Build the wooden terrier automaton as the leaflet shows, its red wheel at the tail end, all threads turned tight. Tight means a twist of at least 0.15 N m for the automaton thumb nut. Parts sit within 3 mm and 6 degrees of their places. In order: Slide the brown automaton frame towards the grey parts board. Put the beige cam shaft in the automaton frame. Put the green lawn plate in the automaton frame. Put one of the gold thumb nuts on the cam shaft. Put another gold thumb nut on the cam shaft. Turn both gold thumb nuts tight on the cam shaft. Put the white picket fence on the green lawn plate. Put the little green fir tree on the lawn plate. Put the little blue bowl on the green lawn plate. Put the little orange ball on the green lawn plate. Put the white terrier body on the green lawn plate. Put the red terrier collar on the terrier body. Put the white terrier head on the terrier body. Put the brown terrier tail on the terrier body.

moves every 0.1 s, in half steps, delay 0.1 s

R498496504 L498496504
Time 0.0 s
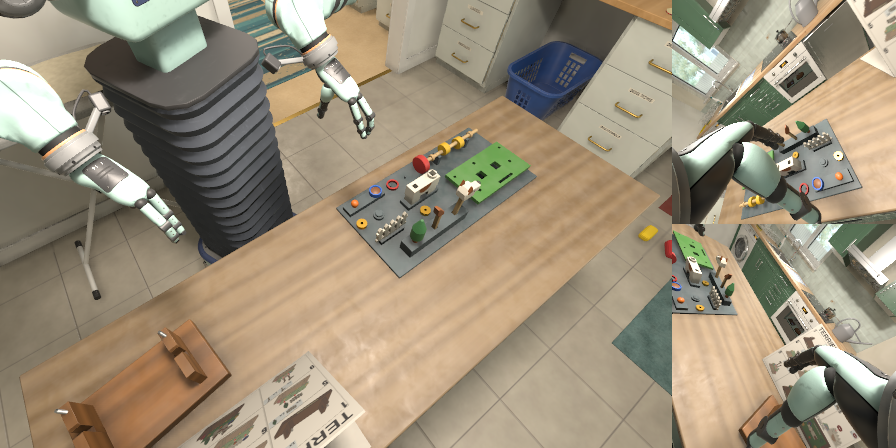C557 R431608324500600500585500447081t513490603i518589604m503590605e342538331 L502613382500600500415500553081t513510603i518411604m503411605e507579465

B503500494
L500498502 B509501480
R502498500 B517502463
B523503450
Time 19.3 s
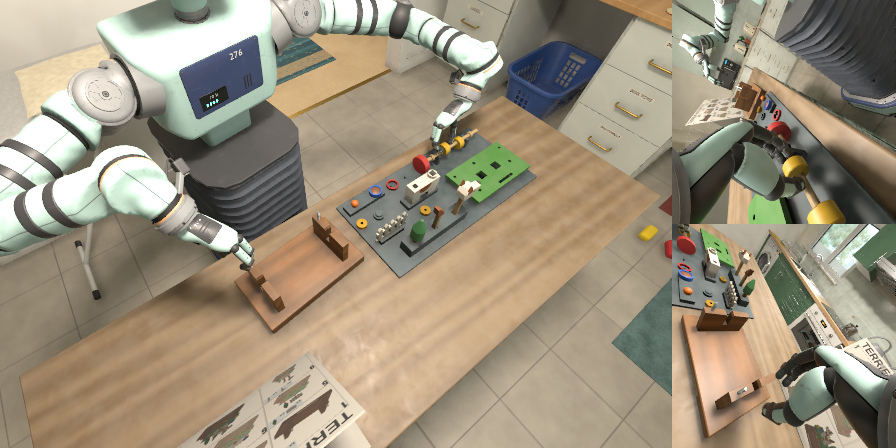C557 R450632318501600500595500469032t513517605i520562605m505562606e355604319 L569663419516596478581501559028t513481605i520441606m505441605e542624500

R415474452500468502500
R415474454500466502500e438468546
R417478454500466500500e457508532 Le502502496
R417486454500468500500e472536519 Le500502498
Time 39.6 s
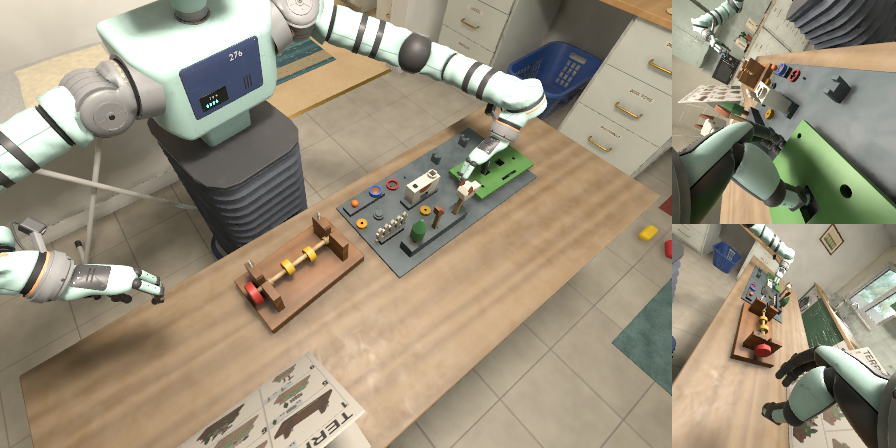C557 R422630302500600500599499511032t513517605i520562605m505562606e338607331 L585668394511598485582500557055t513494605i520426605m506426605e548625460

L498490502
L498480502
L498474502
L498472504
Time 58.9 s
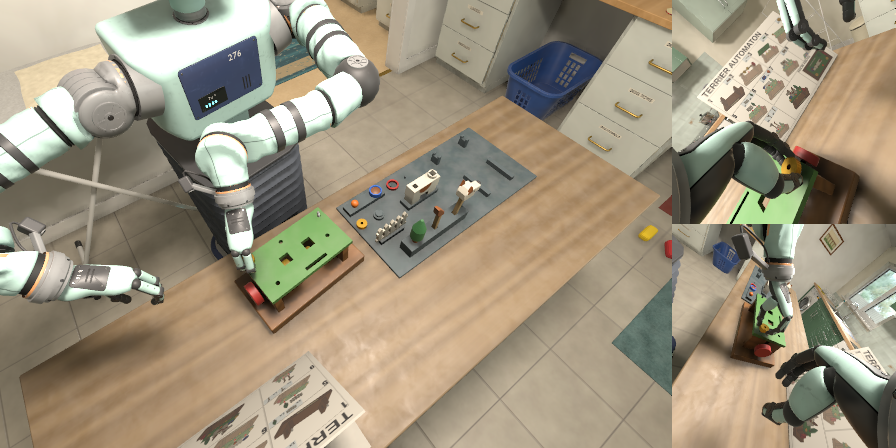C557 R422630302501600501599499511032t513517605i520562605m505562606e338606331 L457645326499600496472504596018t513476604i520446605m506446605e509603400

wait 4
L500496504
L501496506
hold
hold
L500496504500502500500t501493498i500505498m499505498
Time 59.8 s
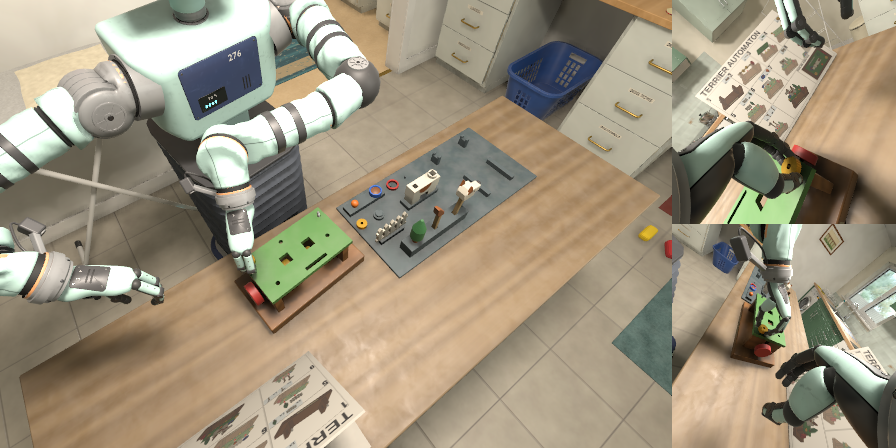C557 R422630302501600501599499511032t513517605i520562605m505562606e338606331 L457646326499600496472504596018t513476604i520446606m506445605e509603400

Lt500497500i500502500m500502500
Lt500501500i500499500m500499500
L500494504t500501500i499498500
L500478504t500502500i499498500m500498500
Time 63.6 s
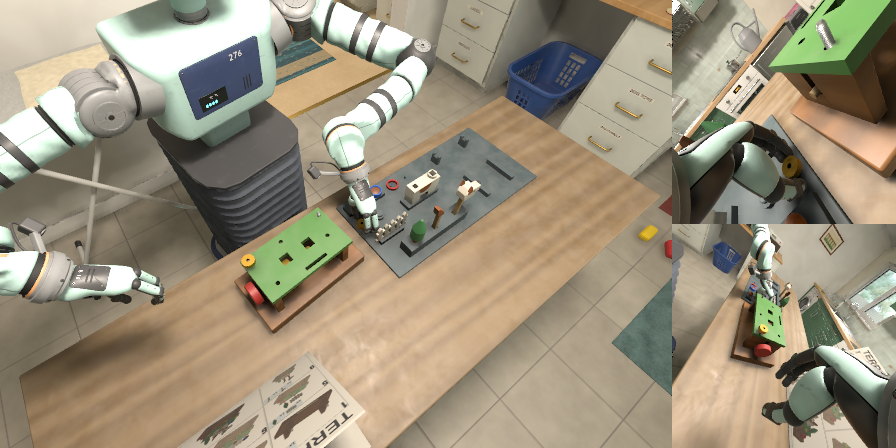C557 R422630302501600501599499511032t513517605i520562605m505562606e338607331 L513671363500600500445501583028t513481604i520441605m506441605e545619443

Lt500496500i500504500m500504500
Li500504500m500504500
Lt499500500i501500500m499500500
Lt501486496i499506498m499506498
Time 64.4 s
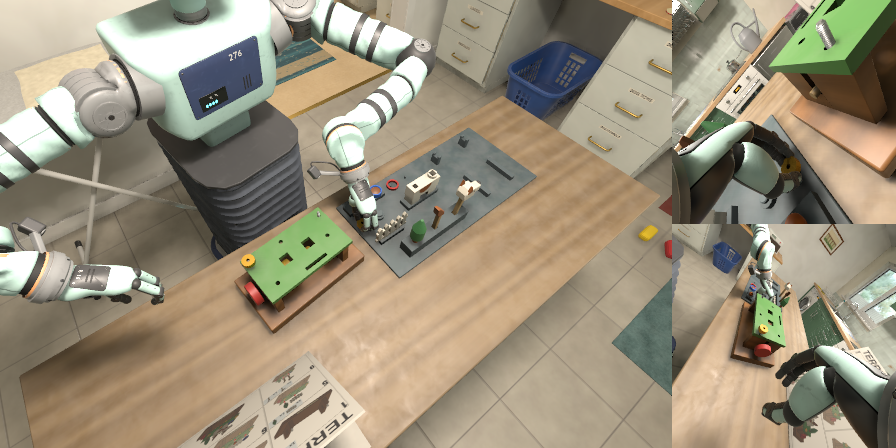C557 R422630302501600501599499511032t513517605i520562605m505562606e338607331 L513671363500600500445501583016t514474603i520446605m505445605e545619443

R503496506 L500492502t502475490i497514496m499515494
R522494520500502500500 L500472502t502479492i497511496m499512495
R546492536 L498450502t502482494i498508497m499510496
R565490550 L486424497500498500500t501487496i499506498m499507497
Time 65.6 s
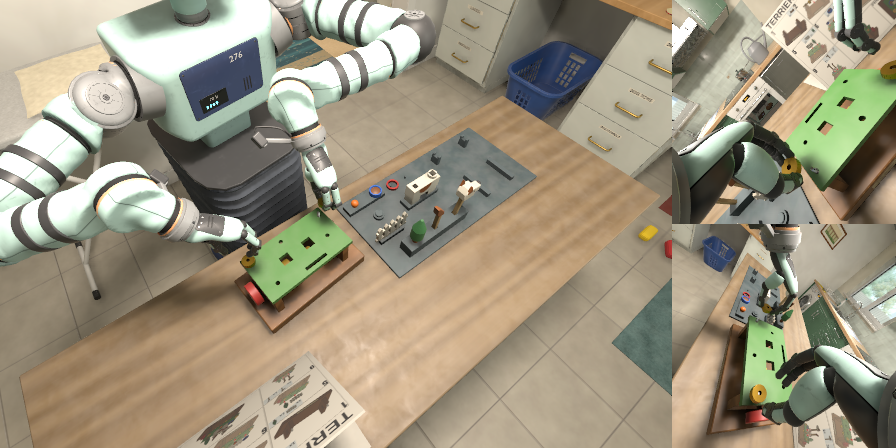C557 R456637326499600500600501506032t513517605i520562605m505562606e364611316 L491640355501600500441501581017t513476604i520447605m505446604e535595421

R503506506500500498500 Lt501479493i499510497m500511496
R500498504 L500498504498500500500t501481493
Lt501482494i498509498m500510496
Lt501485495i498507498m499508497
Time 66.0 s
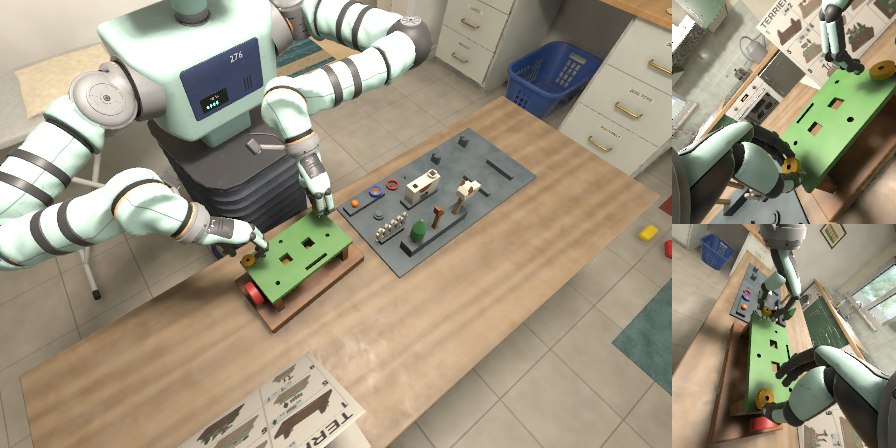C557 R457639327500600500600500506032t513517605i520562605m505562606e364612316 L489642354501600499441502581016t513475604i521447605m505446605e534596420

L500498502498500498500t501487496i499506498m499507497
L498500502498500496500t501489497i499505499m499506498
L498504502t500491498i499504499m500505498
L500506502500500498500
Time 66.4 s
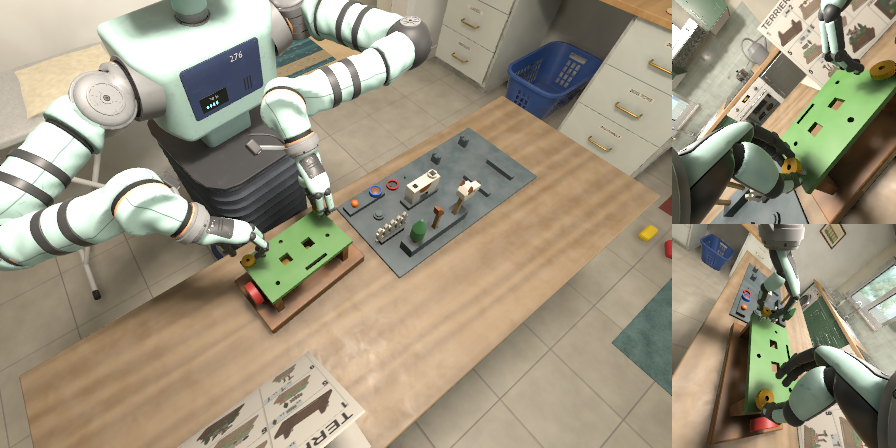C557 R457639327500600500600500506032t513517605i520562605m505562606e364612316 L489643354503600498441503581017t513476604i520447605m505446605e534596420

L500506504t500492498i500504499
L498508504t500492498i500503499
L500508502t500493498m500504499
L500506504
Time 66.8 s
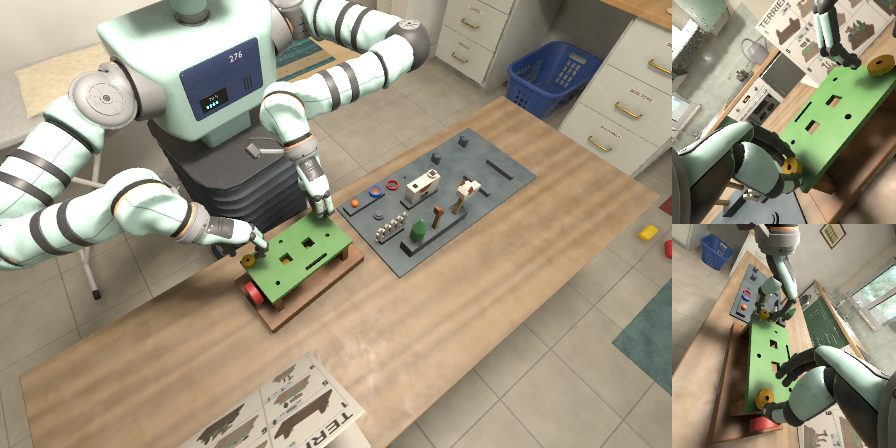C557 R457639327500600500600500506032t513517605i520562605m505562606e364612316 L489645354504600498441504581018t513476604i520447605m505446605e534598419

L500502504
Lt500491498i499504499m500506498
L500498504t500489497i499505498m500507497
Lt500488497i499506498
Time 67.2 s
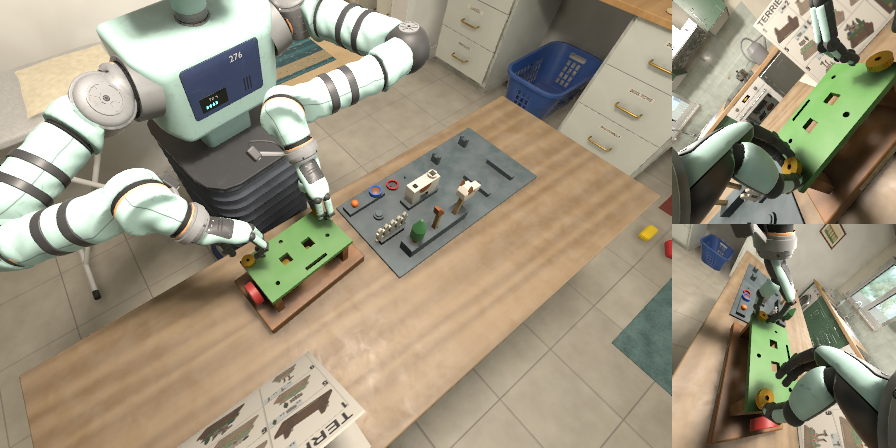C557 R457639327500600500600500506032t513517605i520562605m505562606e364612316 L489646354503600498441504581017t513476604i520446605m505446605e534598419

Rt500501500i500498500m500499500 Lt500491498i499504499m500505498
R500500502 Lt500497500i500501500m500502500
R498504500500494500500 Lt500501500i500499500m500499500
R498502500500462500500t500501500 Lt500502500i500499500m500499500
R498498502500428500500e530530495 L500498504500492500500t500502500i500498500m500498500
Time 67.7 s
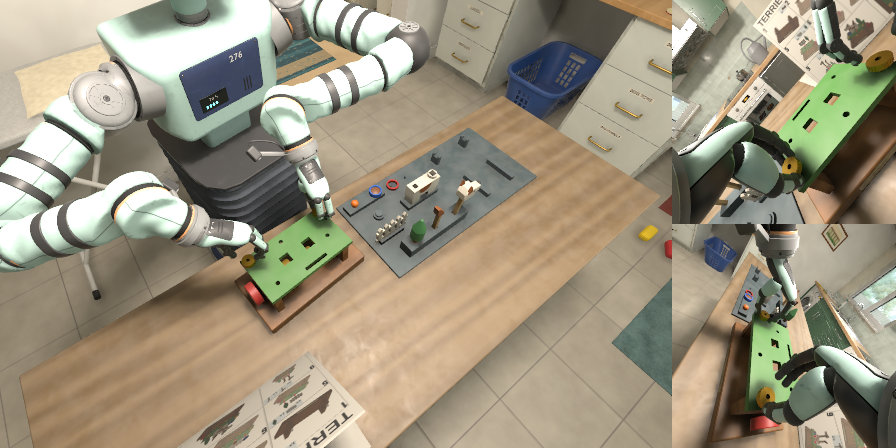C557 R457640326500600500598500519030t513518605i520560605m505561606e364613316 L489646354503600498441504581020t513477605i521445605m505444606e534598419

R500498502500416500500 L500498502498454502500t500503500i500497500m500498500
R500498502500414500500 L500498502496416502500t500504500i500496500m500496500
R498496502500424500500 L498496502498414500500t500502500i500496500
R498496502498436500500e531504493 L494496505500426500500t500502500e400372460
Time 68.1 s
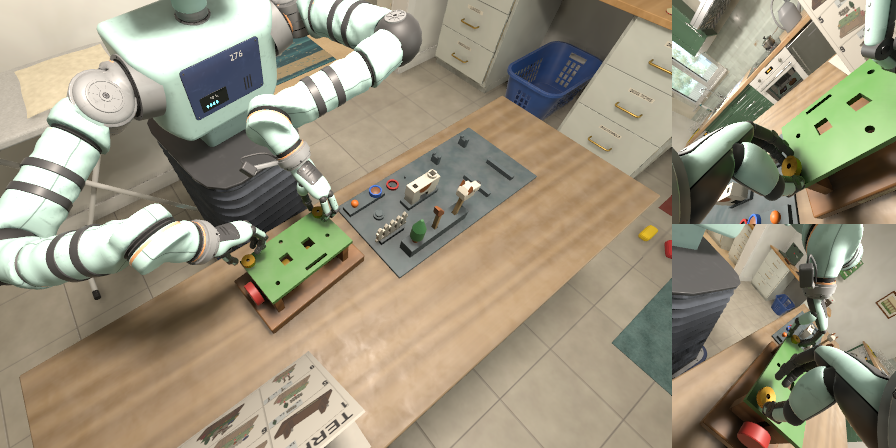C557 R457640326500600501569499573030t513518605i520560605m505561606e374618314 L489646354503600498410504543027t513481605i521441605m505441606e523586411

R500496504498440500500e554502493 L496496504498432500500e363340473
R500496504498432502500 L502488502496456500500e398400488
R500498504498424502500 Le464468500
R506506503498448500500 L506496503500498500500
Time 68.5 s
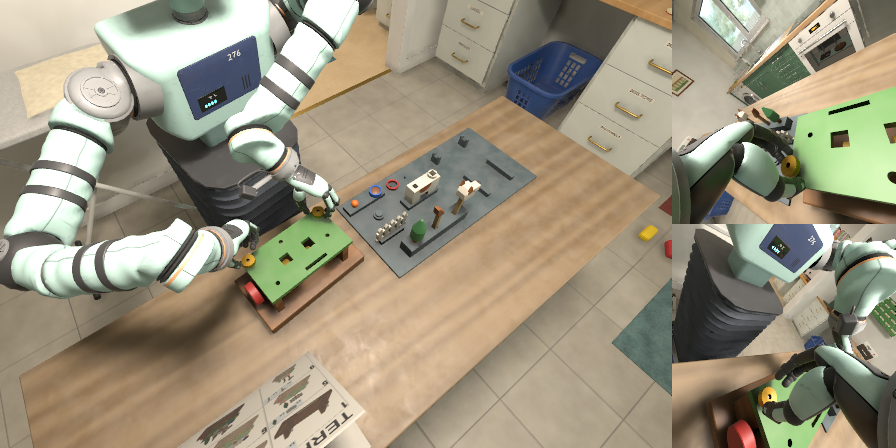C557 R456640326501600500522500598030t513518605i520560605m505561606e386617312 L489646354503600498401504512029t513481605i521439605m505440606e503563407

R506518501500482500500
R498524502
R494522503
R496512504
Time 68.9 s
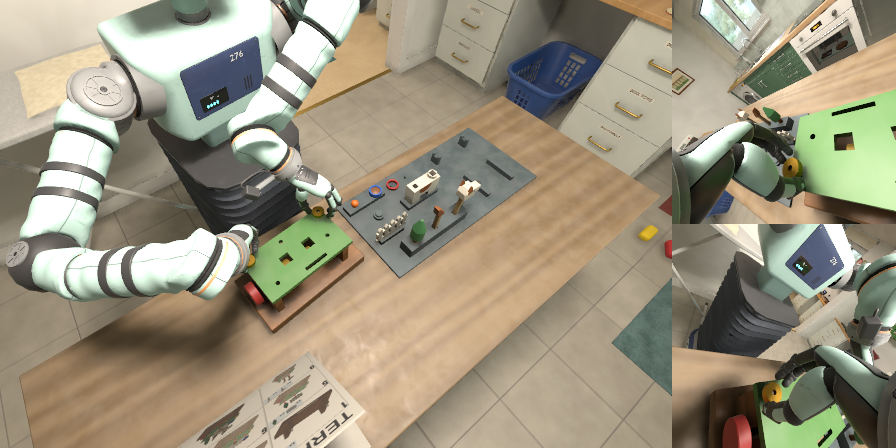C557 R457645326501600501514499599030t513518605i520560605m505561606e388619313 L489646354504600498401504511029t513482605i521439605m505440606e503563407

hold
R502496504498500502500
hold
hold
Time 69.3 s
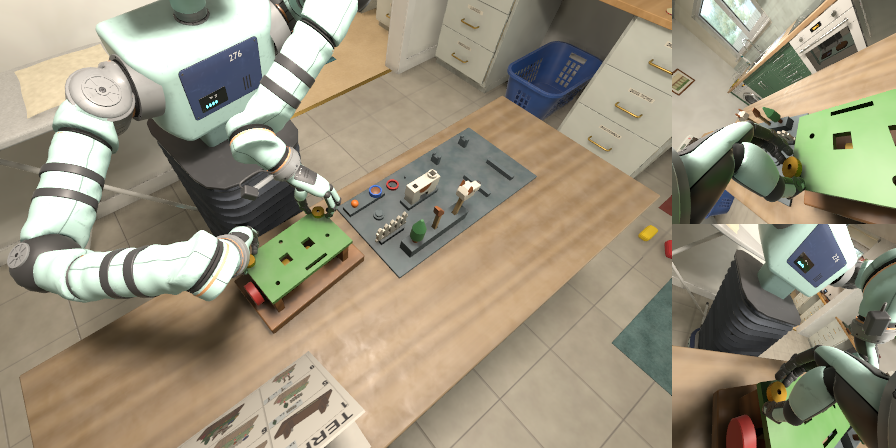C557 R457646326500600500514500599030t513518605i520560605m505561606e388619313 L490646354504600498401504511029t513482605i521439605m505440606e503563407

R498498502t500502500i500498500m500497500 L498498502502500504500t500497500i499502500m500503500
R500498502500498500500t500505500i500495500m500494500 L498498502503498508500t500494500i499505500m500506500e504500502
L500496502
Rt500501500i499500500m500499500 L500496502500500502500t500499500i500501500m500501500e490494499
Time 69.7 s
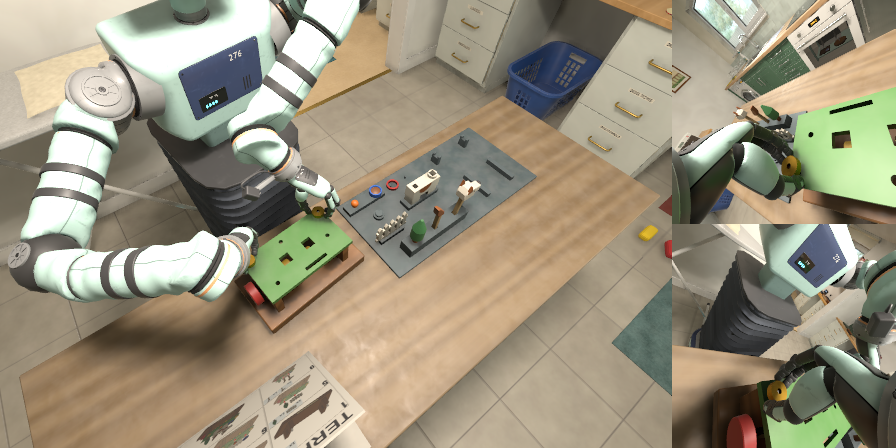C557 R457646326500600500513500599022t513522605i520556605m505556606e388619313 L489646354500600499401500511021t513477605i520443605m505444606e503562408

R500498504500502500500t501510498i499496499m500495498 Lt500491498i500504499m500505498
R498498502500510498500t502520494i499491498m500491496 L500496504500510500500t501481494i499508498m500509496
R498498502500548500500t503528489i499487496m499487494 L500496504500548500500t502475490i499512496m499512494
R501496506500588500500t502524490 L500498504500588500500t502478491i499509497m499511495
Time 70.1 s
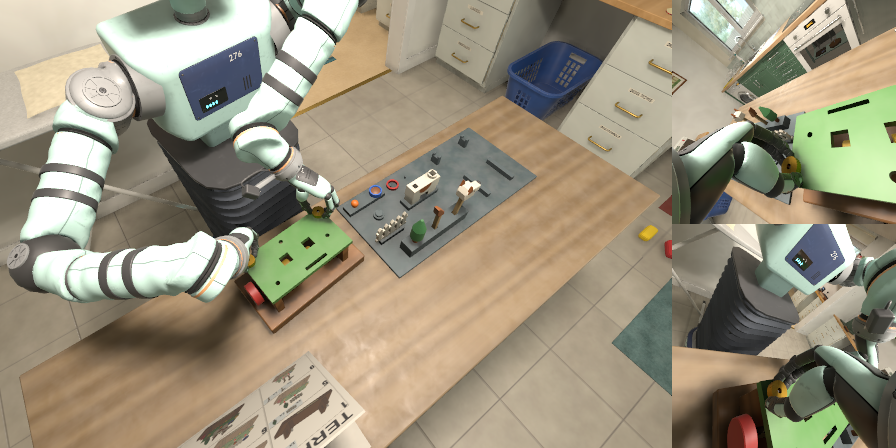C557 R457646326500600500529500596017t513525604i520554605m505555605e385621313 L489646354500600500404500527017t514475604i520446605m505445605e506562410

R501496506498604500500t502522492e423518516 L500496504500606500500t501480493e609546548
R500496504500608500500t502519493i498492497m500489496 L500496504500608500500t500482494m500510497
R500496504500610498500t503516494i498493498m501492497 L502496504498608500500t500484495i499508498
R500496504500608498500t502513496i499495499m501494499e443482514 L500496504498608500500t500486495i499506498m501508497
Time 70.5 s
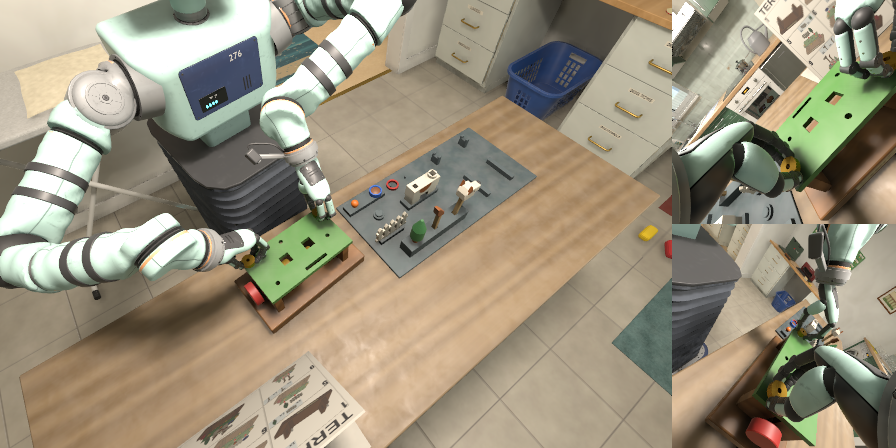C557 R457646326499600500590501543016t512525604i520554605m504554605e368621316 L489646354500600501454500589016t514475604i520446605m504446605e529573422

R500496504500606498500t502511497i499496499m501495499 L500498504498610500500t499488496i499504499m501507497
R500496504500606498500t501509498i499497500m500496499 L501498506500608502500t499492498i499503500m501505498
R501496506500604500500t501507499i499498500m500497499 L503498506500604502500t499493498e534546535
R500496504500600500500t502505499i499499500 L502498502500600502500i500504499m500507498e526566518
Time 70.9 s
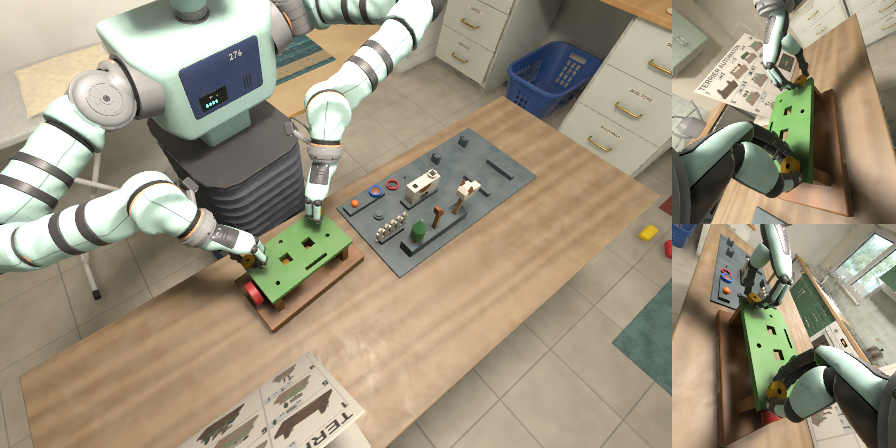C557 R457646326499600500593501464018t512524604i520554605m505555606e365614316 L489646355501600501533499594018t513474604i520445605m505444606e540583433

R500498504500602500500t502503499m501497499 L502498502500602502500m500506498
R500498504500608500500i500499499m501498499 L500498502498608502500t499494499i500503499
R502498504498610500500t501502499 L500496504498610502500
R502496504498604502500t502505499i500497499m500495498 L500496504500606502500t499492498i499503499
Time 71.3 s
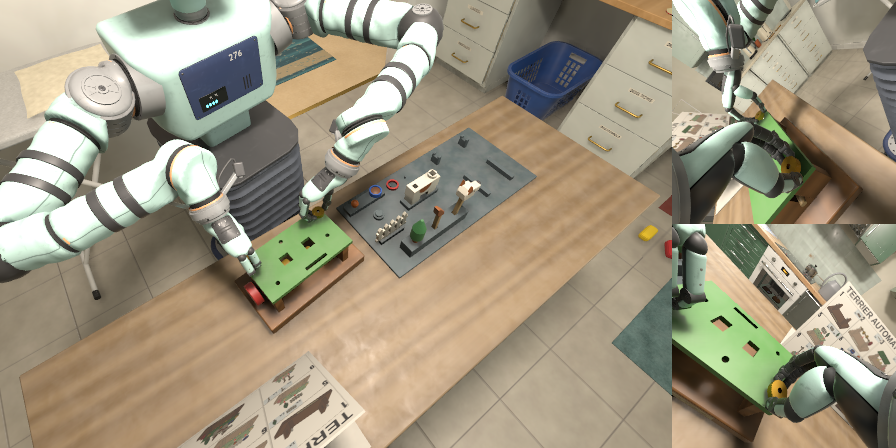C557 R457646326501600501538501407019t512524604i520555605m506556605e383607312 L490646354501600499591499541018t513475604i520445605m506445606e540599429

R500494504498568502500t502510498i499495499m499493498 L498496504500572502500t499493498
R500494504496528502500t503516495i498493498m499490497 L498496504500528502500t499494498m500505498
Rt503520494i498492498m499490497 Li500502499
Rt503517494i499493498 Li500503499m500506498
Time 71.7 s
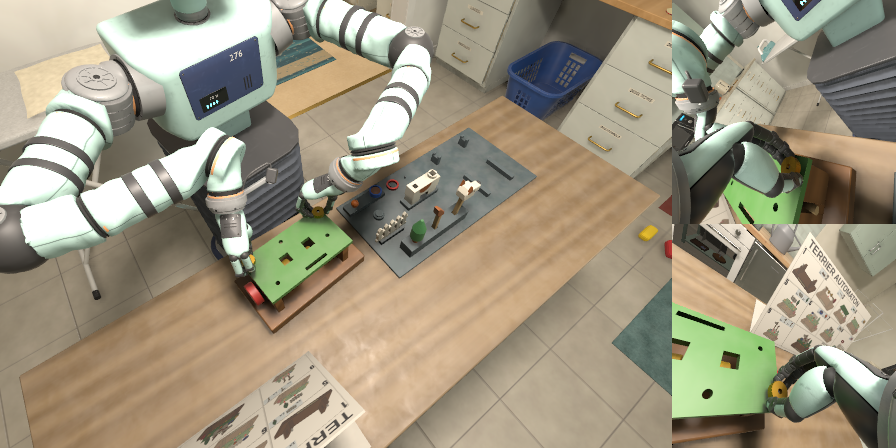C557 R458646326500600500507500400017t513525604i520554605m505555605e392598311 L490646354500600500600500509018t513476604i520445605m506445605e536602423

Rt502512496i499495498m500493497 Lt500491498
Rt502509498i499495499m501494498 Lt501487496i499505499m499508497
Rt501506498i499497499m501496498
R502494504 L498496504
Rt501506498 Lt501489497i499504499
Rt502508498m500494498 Lm500507498
Rt502513497i499495499m500492497 Lt501490497i499503499
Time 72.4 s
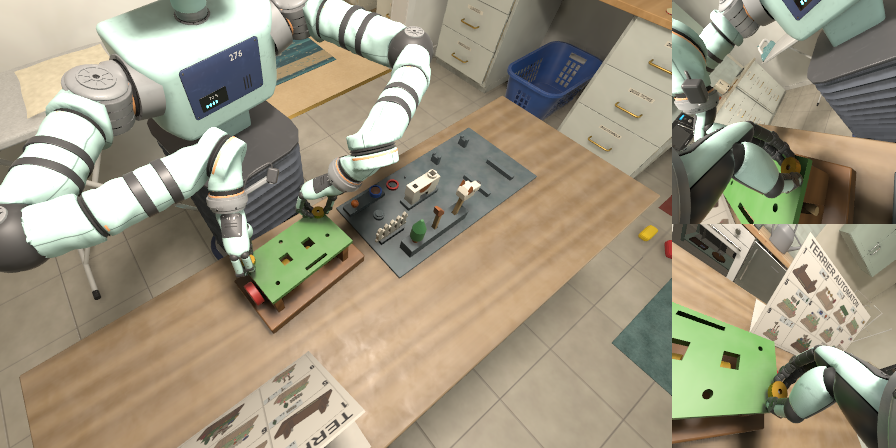C557 R458646326500600500507500400017t513525604i519554605m506555605e393598311 L489646354500600500600500510017t513476604i519446605m505446606e536602423

R501494506t503516495i499493498m500491496 Lm500506498
Rt501510498i500496499m500494498 Lt500494499i500502500m500504499
Rt500501500i500499500m500499500 Lt500499500i500501500m500501500
R500494504t500498500i500501500m500501500 Lt500501500i500499500m500499500
Rt500498500i500502500m500501500e504492502 Lt500501500i500498500m500498500
R500496504500482500500t500497500i500502500m500502500 L500498504500482500500t500501500i500497500m500497500
R501498506502440500500t500497500i500503500m500502500 L500498504500442500500t500502500i500497500m500497500
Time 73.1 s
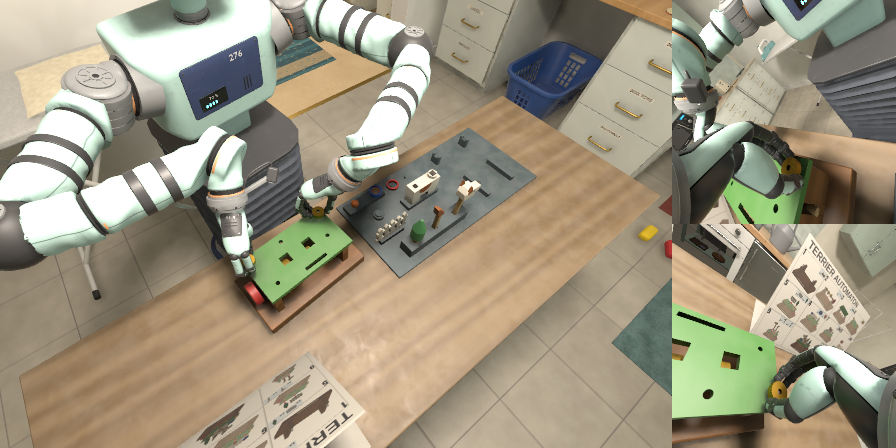C557 R458646326500600500513500401022t513522604i520556605m505558606e391598311 L489646354500600500599500515022t513478605i520444605m505443606e537602424

R498498504502406500500t500497500m500503500 L500496504500408498500t500503500m500497500
R494496503500394498500 L498496502500396498500e525440548
R496496502498392498500e402530522 L498496502498396500500
R498496500498396498500t500499500i500501500m500500499 L498496502498402502500i500499500m500499500
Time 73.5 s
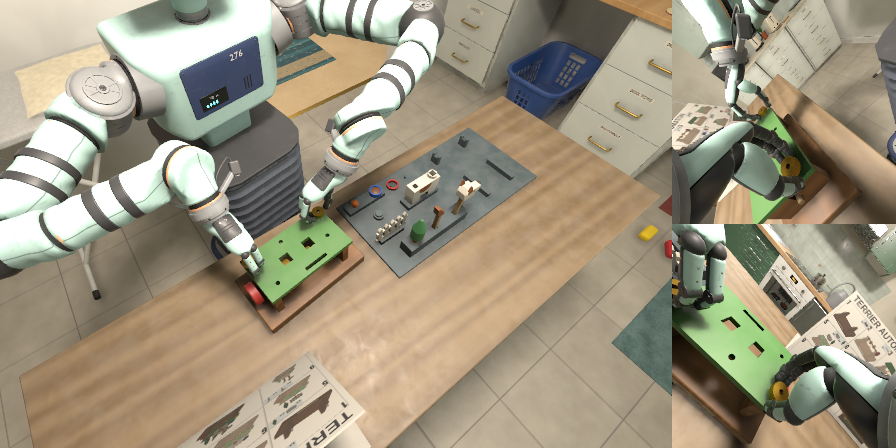C557 R458646327499600500578501438027t513520604i520558605m505560606e370609314 L489646354501600501561499579027t513480605i520442605m505441606e542589433

R500496500500398498500 L498496504498404502500t500501500m500499499
R500498500502396498500i500501500 L500498504498400500500i500498500
R500498500502394498500i500501500 L500496500498396500500
R500498500502394498500e526536495 L500496498498394500500
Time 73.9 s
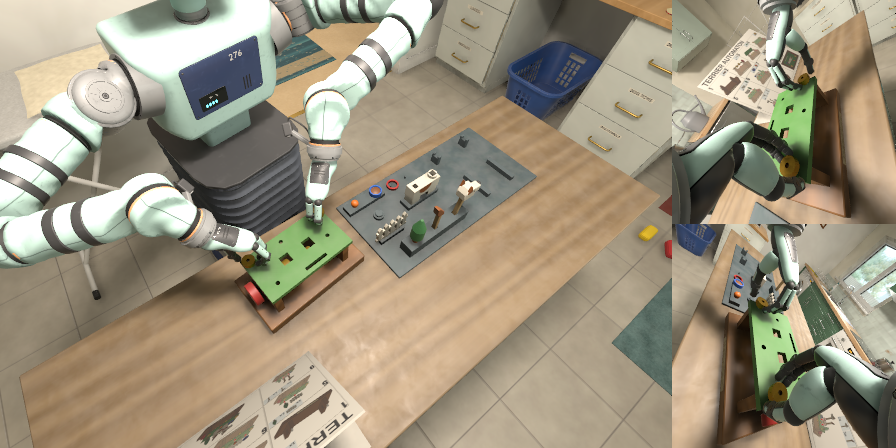C557 R457646327499600499599501513028t512519604i520559605m505560605e363611317 L489646355499600501490499599029t513481605i520441605m505440605e536577429

R500498500502392500500 L500496500500394498500m501500500
R500496502502392500500 L500496502500394496500
R500496504502392500500 L502496502500394496500
R500496504500390500500 L502494502500394498500
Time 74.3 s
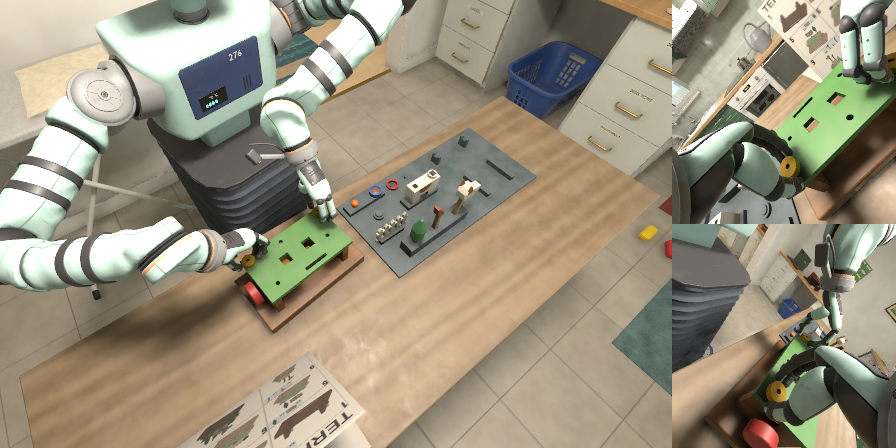C557 R457646326500600500557500582028t512519604i520560605m505560605e376617314 L489646354499600500421499561029t513481605i520440605m506440605e518567415

R502496504500400500500 L500494504500404498500
R502496504500442502500 L498494504502444498500
R500496504498482502500
L500496504500498498500
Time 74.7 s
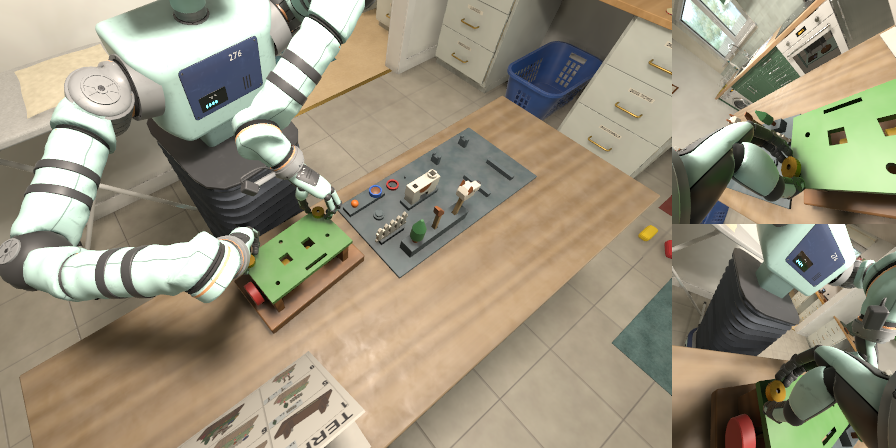C557 R457646326500600500514500599028t512519604i520560605m505560605e387616312 L489646354499600500402499520029t513481605i520440605m506440605e506562409

L500496504
R500496504
R500496502500500500500t500503500i500497500m500497500 Lt500496500i500502500m500503500
R500498502500498500500t500505500i500495500m500496500 L500498502500498500500t500494500i500504500m500505500
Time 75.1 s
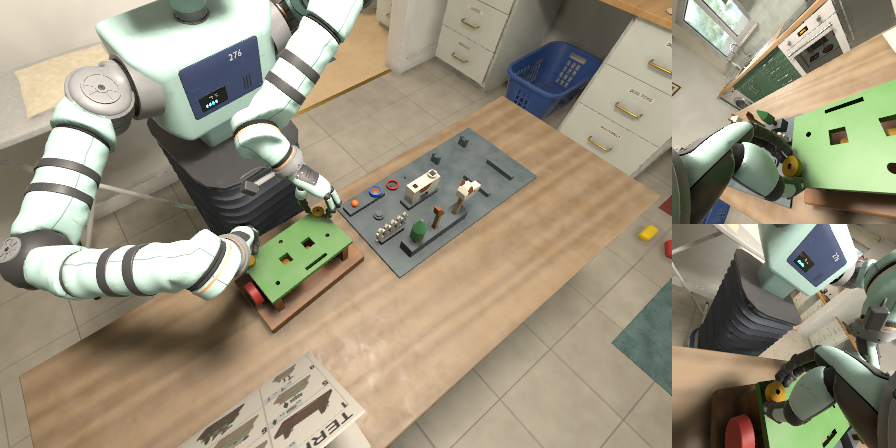C557 R457646326500600500514500599028t512519604i520559605m505560605e387616312 L489646354500600499402500520028t513481605i520440605m506440605e505562409

Rm500496500
Rt500501500i500499500m500500501 Li500504500m500504500
Rt501510498i499496499m500496499 Lt501493498i500502500m499503499
R500496504500502500500t502520493i499492497m499492496 L500496504500502500500t502483494i499506498m499507497
R500496504500512500500t501513496i499495498m500495497 L500498504500512500500t502480492i499508497m499508496
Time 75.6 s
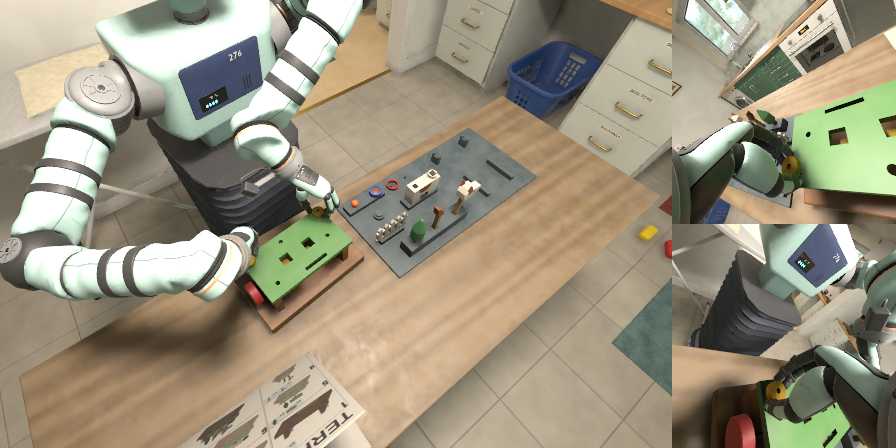C557 R457646326500600500513500599019t513523604i520555605m505555605e387616312 L489646354500600500402500519019t513476604i520444605m505445605e505562409

R499496506500552500500t502514495i499494498m500496498 L500498504500552500500t502483494i499507498m500507497
R499496506500590500500t502515495i499493498m500496499e429516511 L500496504500590500500t502482494i499509498m500508497
R501496506500606500500t504518494i499491498m500494498 L500496504500606500500t502479492i499511497m500510496
R501496506500608500500t504522492i499490497m500493497 L498496504498608500500t503476491i499512496m500511496
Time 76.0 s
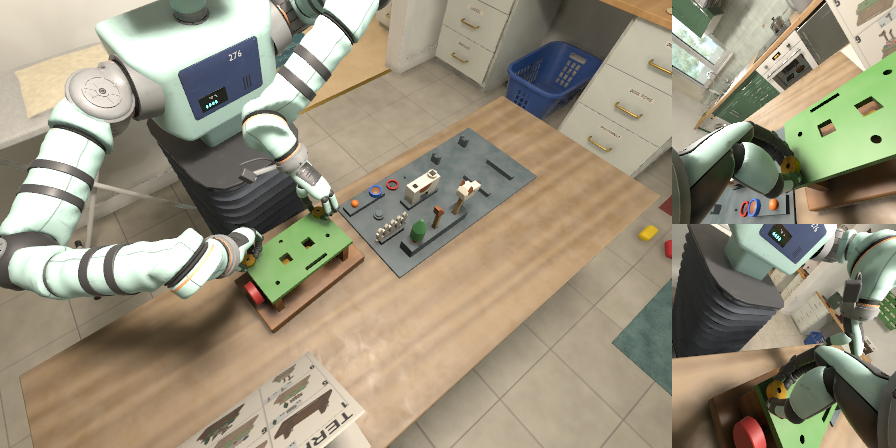C557 R457646326499600500558501582017t511524604i519554604m505554604e374617314 L489646354500600500422500563017t512474604i520445605m505445604e521568417

R501496506500608498500t505524491i499490497m500492497 L498496504498608502500t503478492i499511497
R501496506500608498500t505526490i499489496m499491497 L498496504500608502500t503480493i499509497m500510497
R501494506500606498500t505524491i499490497m499492498e471470507 L498498504500606500500t504483494i499508498m500508497
R501496506500604498500t505520493i499492498m499495499 L498498504500604500500t503487496i499505498m500506498
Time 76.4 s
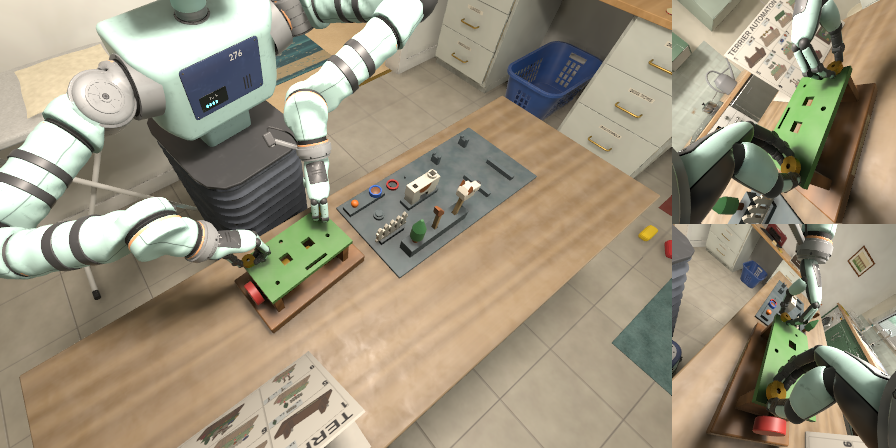C557 R457646326499600500599501512016t511524604i520553604m505552604e362610317 L489646355500600501494499600017t511474604i520445605m505445605e538580431

R501496506500600498500t505517495i498494499m500496499 L500496504500600500500t503490497i499504499m500505498e526550524
R501496506500600498500t506512497i499496499m500498499 L500496502500598502500t502492498i499503499m500504499e521574508
R503496506500604500500t505508498i499497499m501499499 L500498502500602502500
R503496506500608500500t505506499i499497499m500499500 L500498502498608500500t501489497i499504499
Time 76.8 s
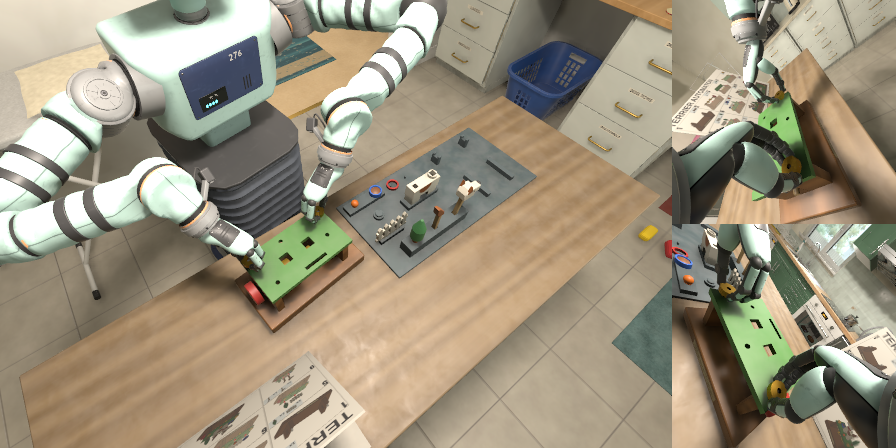C557 R457646326499600501579501439017t511525604i520554605m505554605e371607314 L490646354501600501565499576018t513475604i520445605m505446605e542594433

R504496504498608500500t505505499i499497499 L498496504500610500500t501488497i499505499
R504496504498604500500t505508498i499495498m500497499 L498496504500608500500t500487496m500504498
R502494504496570500500t505513496i499493498m500495498 L498496504500574502500i500507498m500505498
R502494504496528502500t505514496m500494498 L496496504500528500500
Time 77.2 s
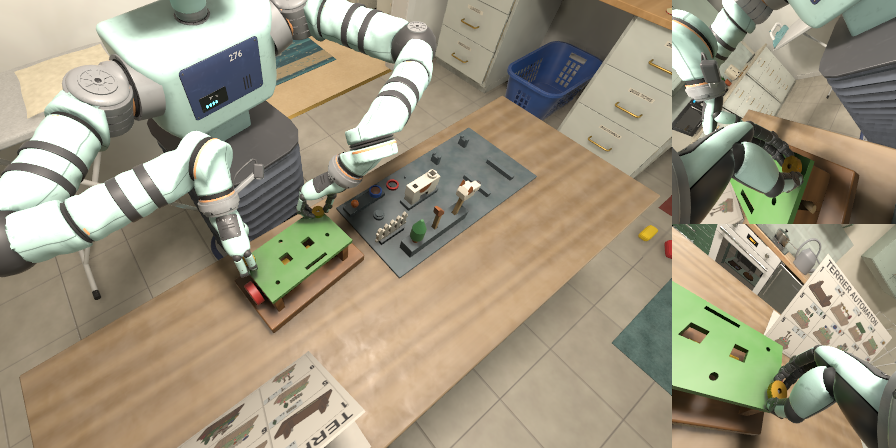C557 R457646326501600501514501401018t511524604i519554605m505554605e391596311 L490646354499600499600501508018t514475604i519444605m505446605e536603422

Rt505517495i499492498m500494498 L497496506t499489497i499506499
Rt505518495i499491498m500493498
Rt504515496i499492498m500494498 Lt500490498i499504499m500503499
Rt502506498i500497499m500497499 Lt500496499i500502499m500501499
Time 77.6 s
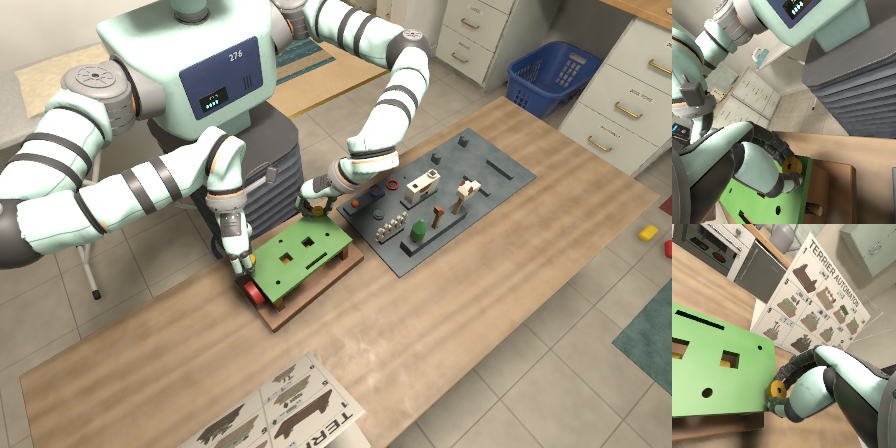C557 R457646326500600500508500400017t512525604i520555605m505554605e393595311 L489646354499600499600501502018t513476605i519445605m505446605e535603421

Rt500499500i500500499m500501500 L500498504500502498500t501500500i501500500m500499500
Rt500498500i500501500 Lt501501500i501498500m500499500
R502496504500498500500t500498500i500502500m500502500 L498496504500498500500t500501500i500498500m500498500
R502496504500462500500t501498500i500502500m500502500 L498496504502462500500t500502500i500497500m500497500
R500498504500418500500t501497500i500503500m500503500e420562502 L500498504502418500500t500503500i500497500m500496500
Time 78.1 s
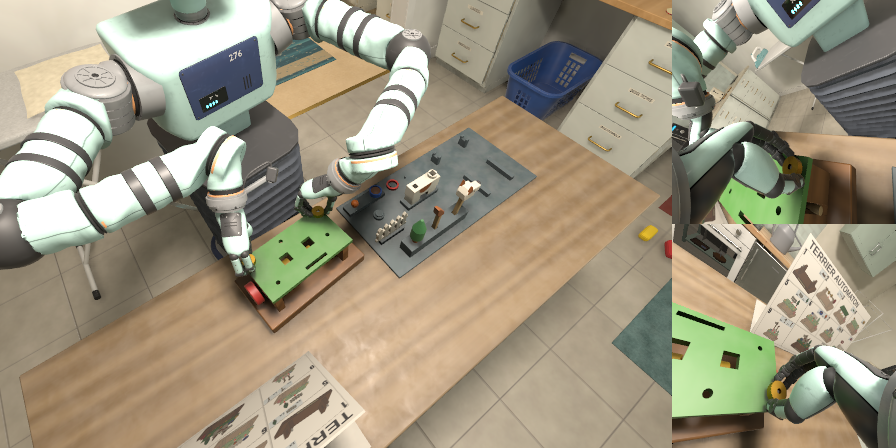C557 R458646327500600500513500401022t511522604i520556605m505557605e389599311 L489646354500600500600500506022t513478605i520443605m505444605e537602423

R496498504500398500500m500502499 L498498504500396500500t500503499i500499500
R496496504500392498500 L498496504498392498500i500499500e525436550
R498496502500394498500i500501500m500501500 L498496504498396500500t500501500m500499500
R498496498500398498500t500499500 L498496504498400502500i500499500
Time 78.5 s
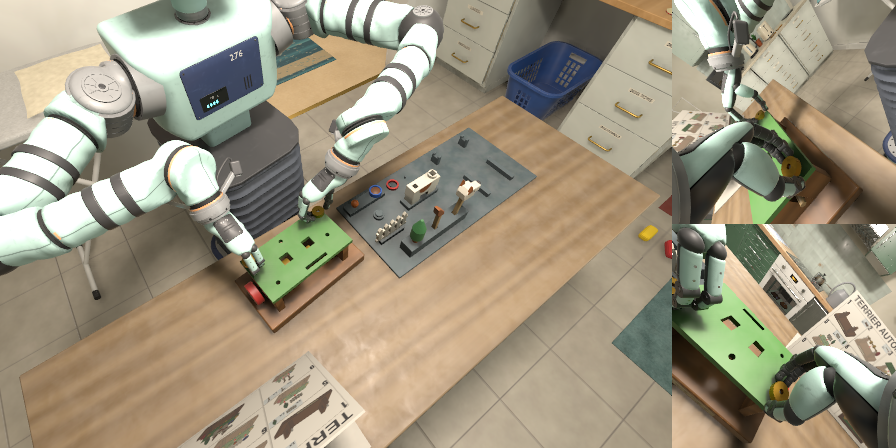C557 R458646327498600501578502438027t512520604i520559605m505559604e368607314 L489646355501600501566499575028t513481604i520441605m505441605e542589433

R500496498500400498500 L500498502500400500500m500499500
R500496500500398496500 L500496500498398500500
R500496500502396498500t501499500e508530499 L500496500498396500500t499500500
R500496500502394500500m500501500 L500496500498394498500
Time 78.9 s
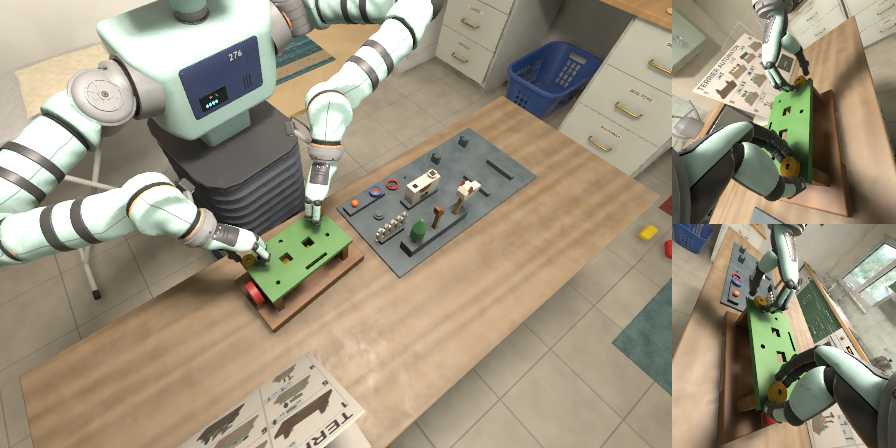C557 R457646327499600499599501511028t512519604i520559605m505560605e363610316 L489646355499600501495499600029t513481605i520440605m505440605e536577428

R500498502502392500500 L500496500498392498500
R500496502502392500500i500501500 L500496502500392498500
R500496504502390500500 L500494502500390496500
R502496504500390500500 L500494502500390496500
